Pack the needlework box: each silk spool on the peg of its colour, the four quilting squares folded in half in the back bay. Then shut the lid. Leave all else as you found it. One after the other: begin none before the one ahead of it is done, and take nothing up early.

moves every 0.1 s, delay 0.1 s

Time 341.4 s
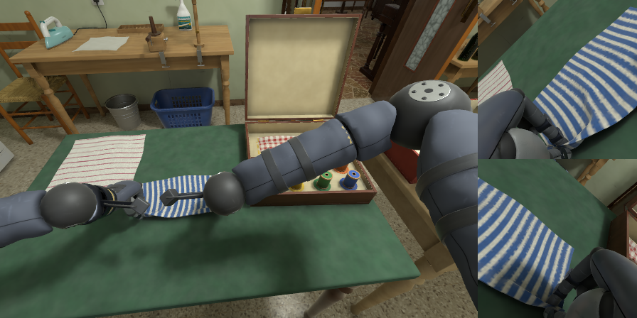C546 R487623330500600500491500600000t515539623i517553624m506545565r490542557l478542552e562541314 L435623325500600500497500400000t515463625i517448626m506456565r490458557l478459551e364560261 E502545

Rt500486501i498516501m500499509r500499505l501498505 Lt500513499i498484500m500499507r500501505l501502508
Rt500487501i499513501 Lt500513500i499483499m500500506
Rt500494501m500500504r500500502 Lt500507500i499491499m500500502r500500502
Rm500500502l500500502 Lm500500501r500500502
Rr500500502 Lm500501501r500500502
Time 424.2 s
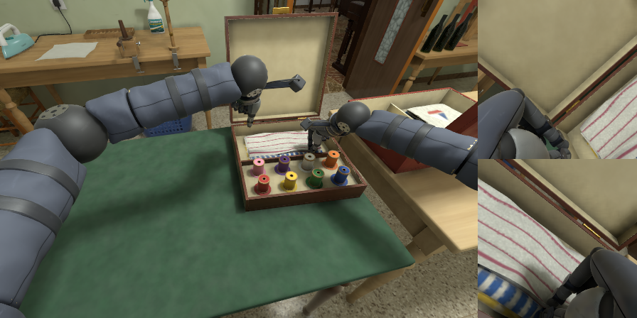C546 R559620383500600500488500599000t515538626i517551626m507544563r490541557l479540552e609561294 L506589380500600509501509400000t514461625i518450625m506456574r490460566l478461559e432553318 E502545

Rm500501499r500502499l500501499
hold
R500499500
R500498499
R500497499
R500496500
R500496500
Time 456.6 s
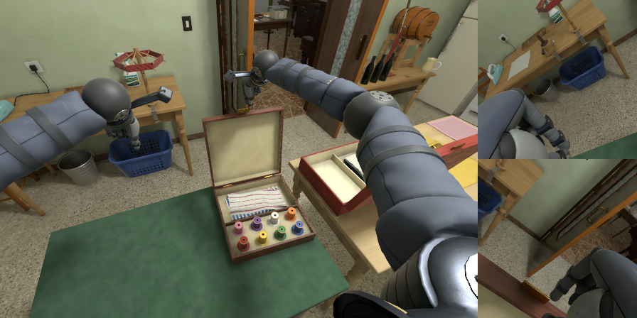C544 R507600435503599512471489595007t515531625i516562626m506543574r490541566l479539560e558555341 L430590363495600507551509414000t514461624i519451625m506456568r490459561l479460555e397554273 E472543

R492505510 Li500498500
R492505510 Li500498500
R493505510 Li500498500
R495503507500500499500 Li500498500
R497502504 Li500498500
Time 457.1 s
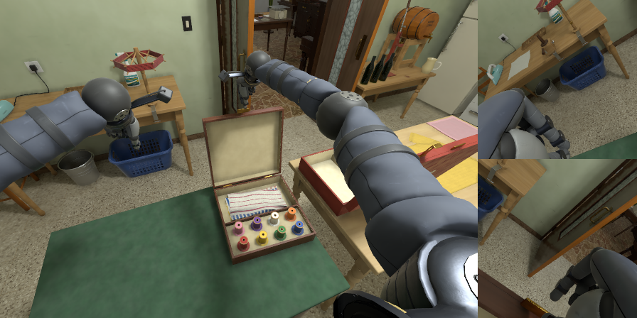C544 R503602440504599511471491595007t515531625i516562626m506543574r490541566l479539560e545556342 L430590363495600507551509414000t514461624i519451625m506456568r490459561l479460555e397554273 E472543

hold
hold
R500500500
hold
hold
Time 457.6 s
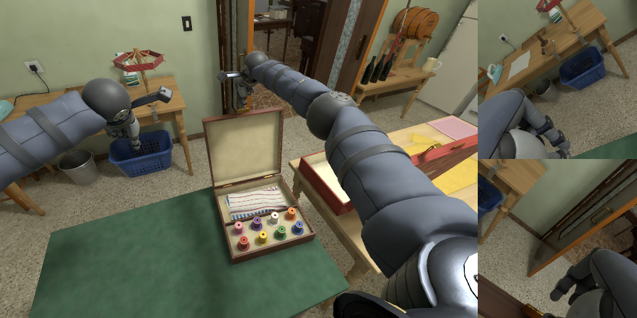C544 R502603441504599511471491595007t515531625i516562626m506543574r490541566l479539560e543556342 L430590363495600507551509414000t514461624i519451625m506456568r490459561l479460555e397554273 E472543

R500500500 Li500497500
R500501500 Li500497500
R500503499499501500500 Li500498500
R501505499 Li500498500
R501506499 Li500498500
R501506498 Li500498500
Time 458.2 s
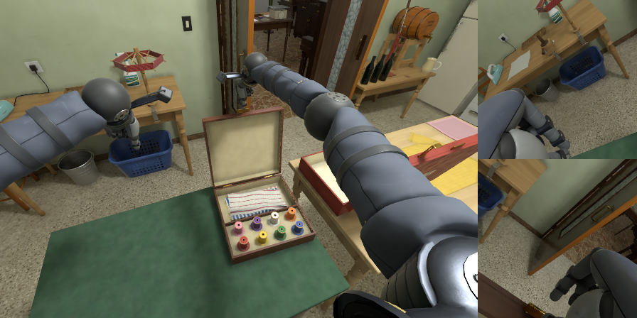C544 R502605441504599510472492596007t515531625i516562626m506543574r490541566l479539560e543557342 L430590363496600507551509414000t514461624i519450625m506456568r490459561l479460555e397554273 E472543

R500506498 Li500498500
R500506499499499500500 Li500498500
R500505499 Li500498500
R500504499 Li500498500
Li500498500
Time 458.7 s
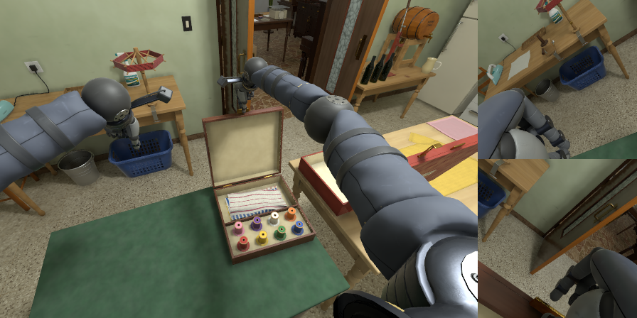C544 R502608440504600509471493595007t515531625i516562626m506543574r490541566l479539560e543558341 L430590363496600507551509414000t514461624i519450625m506456568r490459561l479460555e397554273 E472543

Li500498500
Li500498500
Li500498500
Rt500502500i500497500 Li500498500
Rt500505500i500493500 Li500498500
R500501499t500505500 Li500498500
Rt500505500i501492499 Li500498500
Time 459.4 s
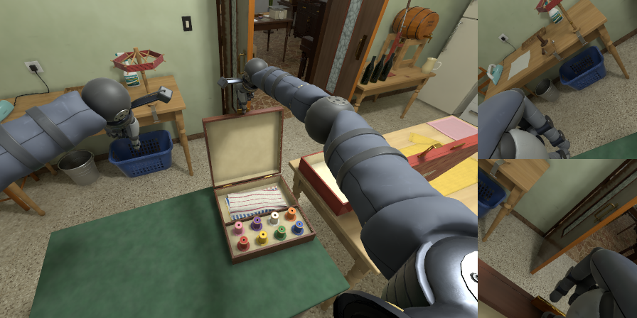C544 R502608440504600509471493596001t515535625i516558626m506543574r490541566l479539560e544558342 L430590363496600507551509414000t514461624i519450625m506456568r490459561l479460555e397554273 E472543

R501500499t500505500i501494499 Li500498500
R500500499t500505500i501498500 Li500498500
R500501498t500502499i501496499 Li500498500
Rt500505498i501491497m500500499r500500499l500501499 Li500498500
Rt501509496i502486494m500500497r500500497l501500497 Li500498500
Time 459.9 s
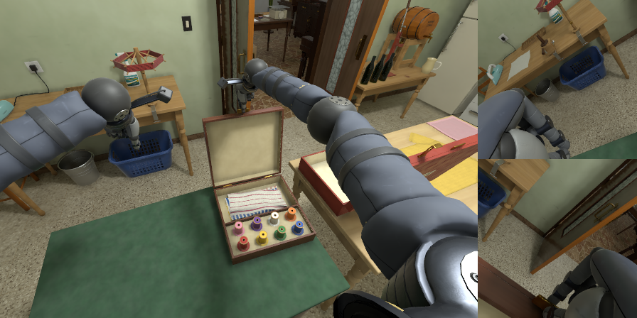C544 R503608440504600509471493596000t515539625i517555626m506543574r490541566l479539560e545559342 L430590363496600507551509414000t514461624i519450625m506456568r490459561l479460555e397554273 E472543

Rt501510496i502486495l501500497 Li500498500
Rt501511496m500500497r500500497l501500497 Li500498500
Rm500500497r500500497l501500497 Li500498500
Rt501510497m500500497 Li500498500
Rm500500497r500500497l500500498 Li500498500
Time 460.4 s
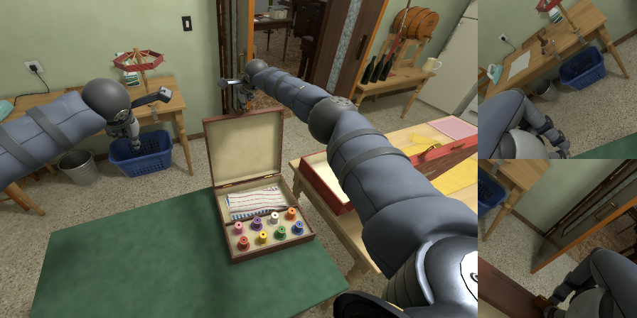C544 R503608440504600509471493596000t515539624i516553626m506543569r491540561l480539555e545559342 L430590363496600507551509414000t514461624i519450625m506456568r490459561l479460555e397554273 E472543

Li500498500
Ri502488495m500500497r499500497l500501498 Li500498500
R501500498 Li500498500
R501499497t502510496m500500497r500501498 Li500498500
R502498494500500501500m500501498l500501499 Li500498500
